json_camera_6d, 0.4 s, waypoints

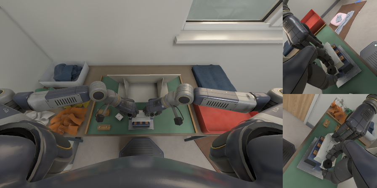R 64 118 556, 2 52 85, -100 -3 4, 30, tips 15 24 124, 23 69 125, 6 70 126, -10 40 66, -21 39 59. L -70 120 554, -1 53 85, -99 -10 5, 30, tips 15 -24 125, 24 -69 125, 7 -69 126, -10 -40 66, -21 -40 58. Base. Head 0 58. Camera 1472, 0 -53 -85
{"right": {"position": [0.064, 0.118, 0.556], "rotation": [-0.042, 0.852, -0.523, -0.999, -0.027, 0.036], "gripper": 0.030, "thumb": [0.015, 0.024, 0.124], "index": [0.023, 0.069, 0.125], "middle": [0.006, 0.070, 0.126], "ring": [-0.010, 0.040, 0.066], "little": [-0.021, 0.039, 0.059]}, "left": {"position": [-0.070, 0.120, 0.554], "rotation": [-0.109, 0.845, -0.524, -0.994, -0.098, 0.048], "gripper": 0.030, "thumb": [0.015, -0.024, 0.125], "index": [0.024, -0.069, 0.125], "middle": [0.007, -0.069, 0.126], "ring": [-0.010, -0.040, 0.066], "little": [-0.021, -0.040, 0.058]}, "base": [0.000, 0.000, 0.000], "head": [-0.002, 1.014]}

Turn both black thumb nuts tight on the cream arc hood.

{"right": {"position": [0.062, 0.117, 0.555], "rotation": [0.614, 0.672, -0.413, -0.789, 0.524, -0.321], "gripper": 0.021, "thumb": [0.015, 0.028, 0.124], "index": [0.023, 0.064, 0.125], "middle": [0.006, 0.064, 0.126], "ring": [-0.010, 0.040, 0.066], "little": [-0.021, 0.039, 0.059]}, "left": {"position": [-0.069, 0.121, 0.554], "rotation": [0.554, 0.710, -0.435, -0.832, 0.467, -0.298], "gripper": 0.018, "thumb": [0.015, -0.030, 0.125], "index": [0.024, -0.064, 0.125], "middle": [0.007, -0.063, 0.126], "ring": [-0.010, -0.040, 0.066], "little": [-0.021, -0.039, 0.059]}, "base": [0.000, 0.000, 0.000], "head": [-0.002, 1.014]}
